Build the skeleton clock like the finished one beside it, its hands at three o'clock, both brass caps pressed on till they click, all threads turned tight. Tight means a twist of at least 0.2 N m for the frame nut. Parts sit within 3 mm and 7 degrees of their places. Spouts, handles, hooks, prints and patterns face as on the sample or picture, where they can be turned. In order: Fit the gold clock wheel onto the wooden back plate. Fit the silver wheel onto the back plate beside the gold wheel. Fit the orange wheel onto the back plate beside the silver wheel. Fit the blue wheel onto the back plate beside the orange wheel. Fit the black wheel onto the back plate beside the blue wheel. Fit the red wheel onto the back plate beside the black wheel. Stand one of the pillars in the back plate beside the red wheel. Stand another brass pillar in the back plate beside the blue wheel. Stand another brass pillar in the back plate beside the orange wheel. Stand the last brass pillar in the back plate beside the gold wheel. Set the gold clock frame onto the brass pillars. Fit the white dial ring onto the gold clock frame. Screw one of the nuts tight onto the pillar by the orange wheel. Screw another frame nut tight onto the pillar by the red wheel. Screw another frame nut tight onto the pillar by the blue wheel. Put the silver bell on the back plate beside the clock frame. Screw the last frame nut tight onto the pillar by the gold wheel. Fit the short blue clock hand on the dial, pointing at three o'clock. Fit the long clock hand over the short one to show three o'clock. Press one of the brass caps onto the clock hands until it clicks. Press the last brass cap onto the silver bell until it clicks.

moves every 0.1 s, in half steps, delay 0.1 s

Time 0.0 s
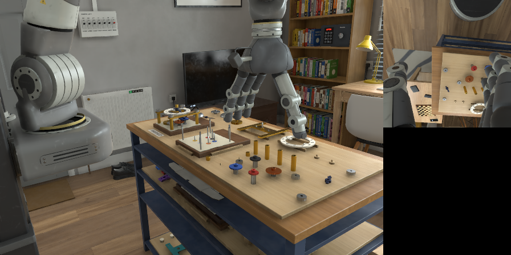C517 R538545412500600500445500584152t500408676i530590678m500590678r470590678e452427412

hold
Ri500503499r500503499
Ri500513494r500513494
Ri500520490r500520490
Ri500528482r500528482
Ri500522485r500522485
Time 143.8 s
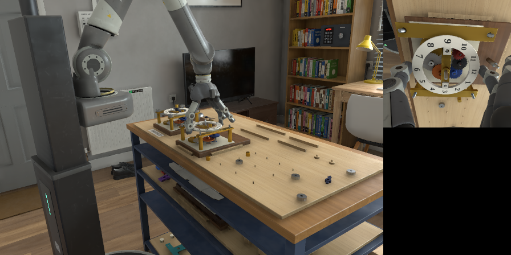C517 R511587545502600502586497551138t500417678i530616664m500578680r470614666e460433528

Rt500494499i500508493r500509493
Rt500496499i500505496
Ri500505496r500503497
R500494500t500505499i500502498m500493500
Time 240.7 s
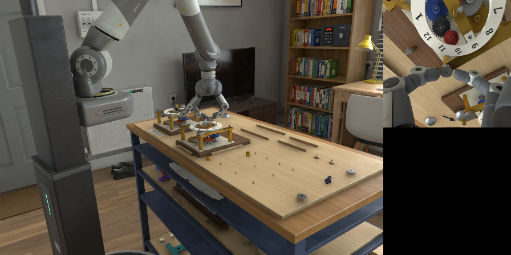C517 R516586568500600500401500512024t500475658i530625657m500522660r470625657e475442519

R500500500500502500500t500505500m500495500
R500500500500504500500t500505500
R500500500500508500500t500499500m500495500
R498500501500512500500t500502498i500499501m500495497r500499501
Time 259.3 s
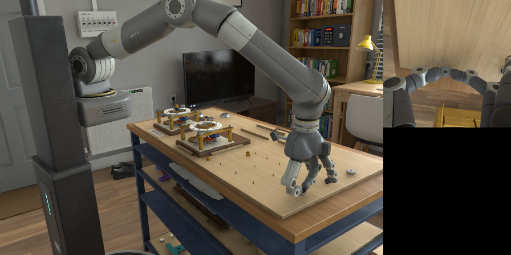C517 R569600436500600500576500565016t500477659i530611668m500516660r470611667e494477472

R468442590500476500500i500493504r500492505
R462454610499470503500i500492505r500492505
R458464620499468503500r500492505
R458470622501466502500i500494503r500491504
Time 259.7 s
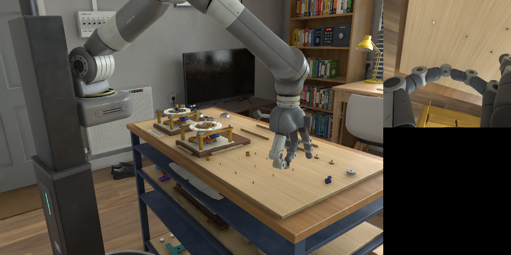C517 R562589458500600500560500580016t500477659i530603673m500516660r470602673e487459483

R458474622501466502500
R458474622501466502500
R458474622501466502500i500497501m500486493r500498501
R458474622501468502500
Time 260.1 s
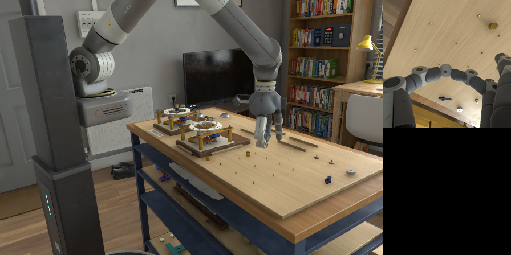C517 R553584482500600500540500591016t500477659i530599675m500516660r470595676e482450491

R458474622501468502500i500496501
R460474621501466502500
R460474621501466502500
R458478620501468502500
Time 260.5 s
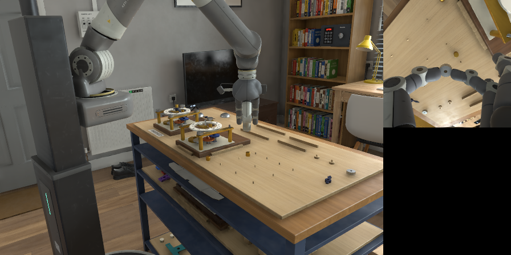C517 R544579509500600500516500599016t500477659i530595676m500516660r470594676e474441502

R462484613501470502500
R466492601501472502500
R474506580500478500500
R480518559500484500500
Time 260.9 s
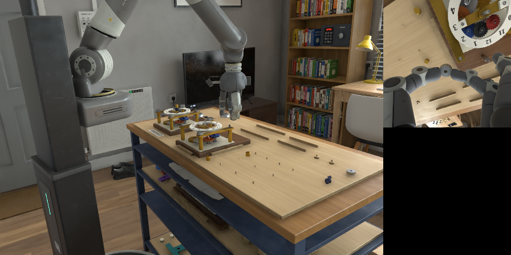C517 R536576534500600499492501600016t500477659i530595676m500516660r470594676e469437512

R488524533501490502500
R496522512
R499514503
R500504500502500499500
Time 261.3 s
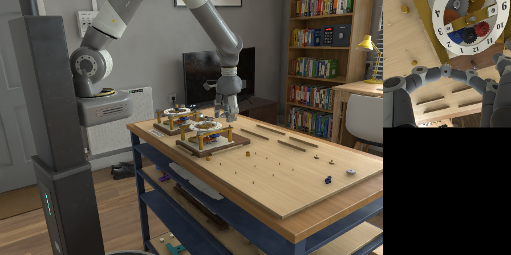C517 R534581539499600500487500599016t500477659i530595676m500516660r470594676e472439514

hold
hold
R500500500
R498504501499500498500
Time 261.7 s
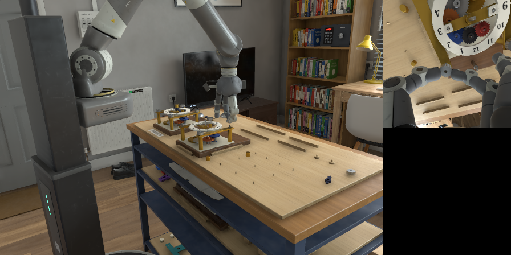C517 R534581539500600500487500599016t500477659i530595676m500516660r470594676e472439514

R498508501499500494500
R500510500
R500510500
R500510500
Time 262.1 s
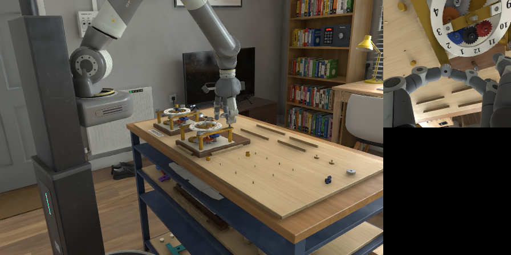C517 R534583539502600500487501599016t500477659i530595676m500516660r470594676e472439515

R500510500
R500510500
R500510500
hold
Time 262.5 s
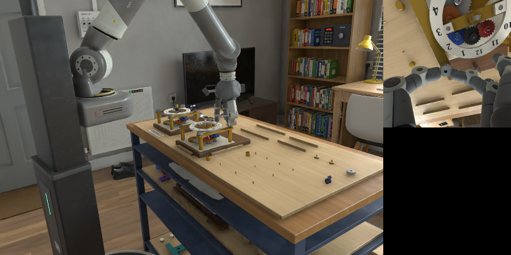C517 R534585539502600500487501599016t500477659i530595676m500516660r470594676e473440515

R500500500
hold
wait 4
R500500500499516503500
R501500497500536504500t500515492i500502500m500479488r500502499
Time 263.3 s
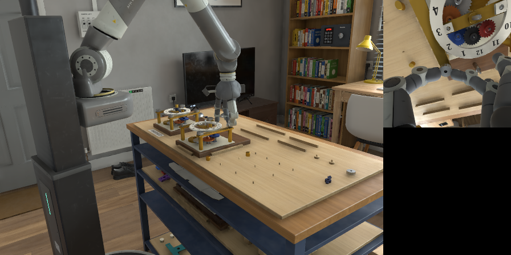C517 R534585539502600500488501599016t500477659i530595676m500516660r470594676e473440515

R501500497502570503500t500518489i500501500m500475484
R501500497501600502500t500519489m500473483r500501500
R502500499500614500500i500499501
R500500500500618500500r500499501
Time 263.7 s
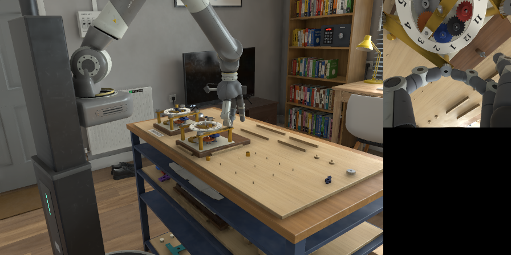C517 R535585539500600500557500582016t500478659i530596676m500517661r470596676e473441521

R499500498500616500500
R499500498500616500500
R499500498500616500500
R499500498500616500500
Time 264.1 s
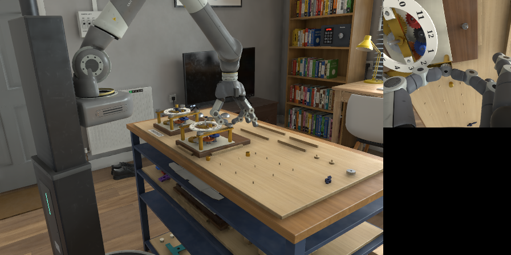C517 R535585538500600500598500518016t500478659i530596676m500517661r470595676e472441527

R499500498500616500500
R499500498499616498500
R498500501500616500500
R498502501500616500500
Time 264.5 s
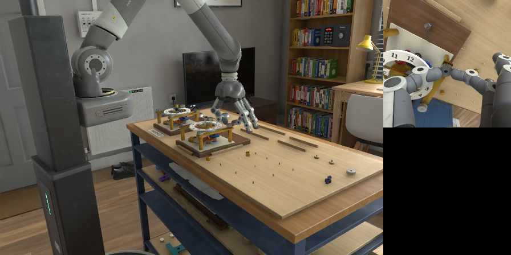C517 R535585538500600500576500435016t500478659i530596676m500517661r470595676e469441536

R498502501498614501500
R498502501498614501500
R498502501500614500500
R498502501500604500500
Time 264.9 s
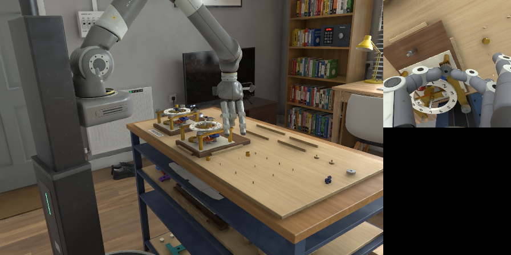C517 R534585538500600500497500400016t500478659i530596676m500517661r470595676e467444546

R501500502500564500500
hold
hold
hold
